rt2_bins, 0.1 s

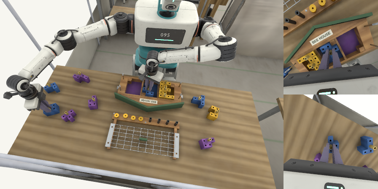R 480 -635 64, 0 0 -100, -98 -18 0, 13. L 319 -65 84, 0 -1 -100, -45 -90 0, 13. Base. Camera 826 -118 878, -50 1 -87, -4 100 4

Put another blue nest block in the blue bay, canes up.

0 128 128 128 128 128 128 255 128 128 126 128 128 128 255 128 128 128
